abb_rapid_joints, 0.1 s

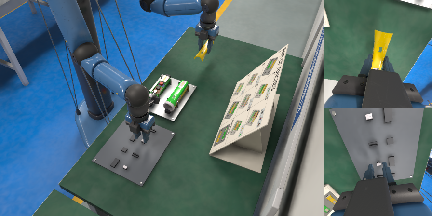R joints 15 14 86 0 -100 70, 511 -328 49, 0 0 -100, -100 -10 0, 27. L joints -1 9 102 0 -111 -84, 482 211 98, 0 1 -100, -100 -10 0, 33. Torso joints 717. Base. Camera 943 -801 940, -38 54 -75, 83 56 -2
T_ROB_R: MoveAbsJ [14.7,14.5,85.6,0.0,-100.2,69.8], vmax, fine, tool0;
T_ROB_R: g_MoveTo 27.4;
T_ROB_L: MoveAbsJ [-1.0,8.8,102.2,-0.4,-110.9,-83.6], vmax, fine, tool0;
T_ROB_L: g_MoveTo 32.5;
Set_torso [717.2];
Set_base [0.0,0.0,0.0];

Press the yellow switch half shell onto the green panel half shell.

T_ROB_R: MoveAbsJ [14.7,14.3,85.8,0.1,-100.1,69.7], vmax, fine, tool0;
T_ROB_L: MoveAbsJ [-7.9,8.8,102.4,0.3,-111.3,-77.0], vmax, fine, tool0;
T_ROB_L: g_MoveTo 27.2;
Set_base [0.2,-0.1,0.0];
